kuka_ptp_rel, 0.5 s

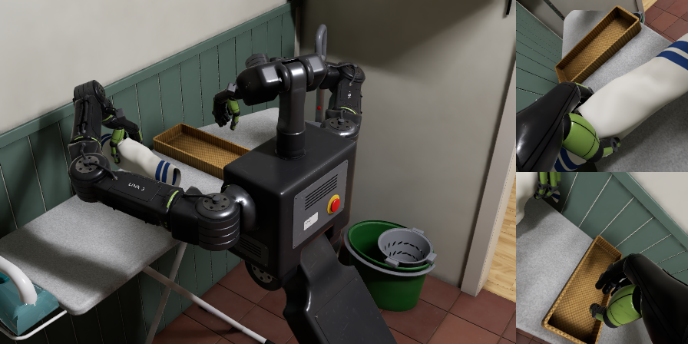R joints 95 62 -71 129 75 -89 60, 422 -211 1059, 0 1 -100, 100 9 0, 22, tips 15 28 125, 21 66 125, 4 65 125, -13 66 122, -27 68 109. L joints 93 19 -76 60 105 -85 -47, 561 61 1020, -1 17 -99, -1 99 17, 55, tips 21 -16 124, 19 -88 126, 3 -84 126, -13 -85 122, -28 -87 110. Torso joints 387. Base. Camera -702 934 1947, 55 -63 -55, -75 -66 0

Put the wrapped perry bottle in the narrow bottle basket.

R: PTP_REL {A1 0.02, A2 0.02, A3 0.01, A4 0.05, A5 0.02, A6 -0.01, A7 0.02}
R: GRIP(22.8)
L: PTP_REL {A1 0.01, A2 0.04, A3 0.00, A4 0.09, A5 0.00, A6 0.01, A7 0.05}
L: GRIP(40.0)
SET_base({forward 0.2, left -21.2, turn_left 0.00})
